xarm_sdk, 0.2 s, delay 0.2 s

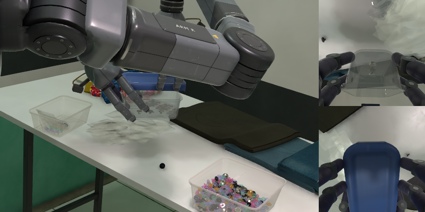R 594 -470 198, 0 0 -100, -99 -14 0, 91, tips 22 -55 176, 22 55 176, -22 55 176, -22 -55 176. L 584 -399 114, 10 -67 -73, 99 14 0, 60, tips 23 41 175, 22 -38 175, -22 -44 175, -22 47 176. Camera -743 -306 626, 93 -11 -36, -8 -99 10
right.set_servo_cartesian([593.9, -469.5, 197.8, -179.8, 0.1, -82.1])
right.set_gripper_position(510)
right.move_thumb(22.2, -54.6, 175.8)
right.move_index(22.1, 55.4, 176.1)
right.move_middle(-22.1, 55.3, 176.0)
right.move_ring(-22.1, -54.8, 176.1)
left.set_servo_cartesian([583.8, -398.8, 113.9, 179.8, 43.0, 98.0])
left.set_gripper_position(339)
left.move_thumb(22.7, 41.4, 175.1)
left.move_index(22.1, -38.2, 175.1)
left.move_middle(-22.1, -43.7, 175.4)
left.move_ring(-22.1, 47.4, 175.6)

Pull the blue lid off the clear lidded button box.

right.set_servo_cartesian([573.6, -495.2, 225.8, -179.5, 0.5, -100.0])
right.set_gripper_position(427)
right.move_thumb(22.1, -25.8, 171.4)
right.move_index(22.1, 13.1, 168.2)
right.move_middle(-22.1, 13.1, 168.2)
right.move_ring(-22.1, -12.6, 168.2)
left.set_servo_cartesian([583.6, -398.7, 114.2, 179.8, 43.1, 97.9])
left.set_gripper_position(257)
left.move_thumb(21.8, 17.4, 169.1)
left.move_index(22.1, 1.0, 161.6)
left.move_middle(-22.1, -1.6, 161.7)
left.move_ring(-22.1, 3.1, 162.7)
